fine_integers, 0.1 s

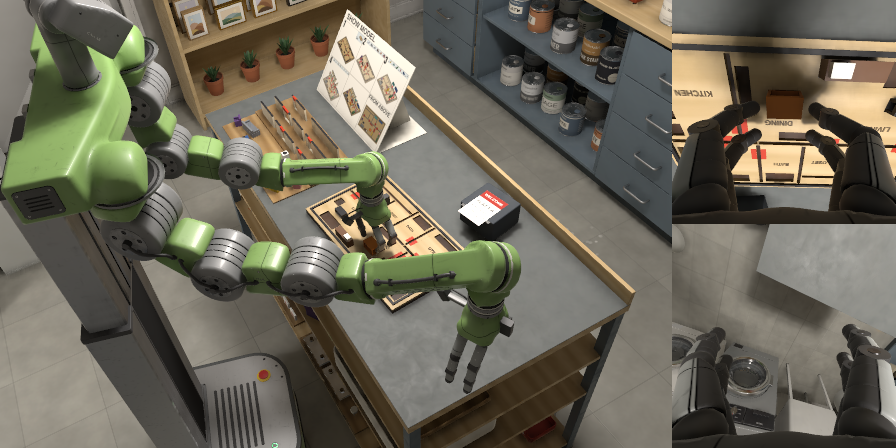R 624 -466 298, 0 0 -100, 76 64 0, 126, tips 18 -74 147, 18 74 147, -18 74 147, -18 -74 147. L 559 75 55, 3 1 -100, -33 94 0, 54, tips 18 35 146, 18 -35 147, -18 -35 147, -18 35 147. Base. Camera 327 -1055 1353, 8 68 -73, 97 -21 -10
62389,-46638,29800,-13247,-28474,-62,12610,1842,-7383,14667,1843,7365,14673,-1842,7365,14673,-1842,-7365,14673,55876,7507,5490,-5285,30686,59,5373,1840,3473,14641,1842,-3500,14657,-1842,-3524,14674,-1842,3514,14679,0,0,0

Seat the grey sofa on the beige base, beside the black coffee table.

62378,-46651,29797,-13249,-28479,-55,12610,1842,-7381,14669,1842,7362,14675,-1842,7362,14674,-1842,-7362,14675,55458,8464,7430,-5685,30630,95,3593,1840,2904,14584,1842,-2731,14549,-1842,-2657,14516,-1842,2646,14521,10,-6,-2
